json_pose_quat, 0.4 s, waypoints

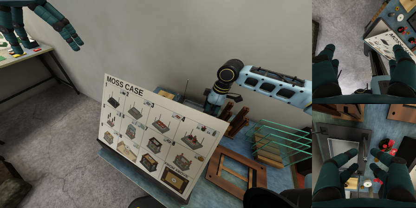R 447 -321 158, 1 0 -100, -86 52 -1, 24, tips 19 -20 131, 19 20 131, -19 20 131, -19 -20 131. L 485 214 482, 0 0 -100, 0 -100 0, 112, tips 19 66 131, 19 -66 131, -19 -66 131, -19 66 131. Base. Head -8 48. Camera 132 -13 600, 67 -10 -74, -15 -99 0
{"right": {"position": [0.447, -0.321, 0.158], "rotation": [0.004, -0.492, 0.870, -0.001], "gripper": 0.024, "thumb": [0.019, -0.020, 0.131], "index": [0.019, 0.020, 0.131], "middle": [-0.019, 0.020, 0.131], "ring": [-0.019, -0.020, 0.131]}, "left": {"position": [0.485, 0.214, 0.482], "rotation": [0.000, -1.000, 0.000, 0.001], "gripper": 0.112, "thumb": [0.019, 0.066, 0.131], "index": [0.019, -0.066, 0.131], "middle": [-0.019, -0.066, 0.131], "ring": [-0.019, 0.066, 0.131]}, "base": [0.000, 0.000, 0.000], "head": [-0.148, 0.830]}

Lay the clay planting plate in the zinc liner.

{"right": {"position": [0.434, -0.353, 0.187], "rotation": [-0.001, -0.507, 0.862, -0.002]}}
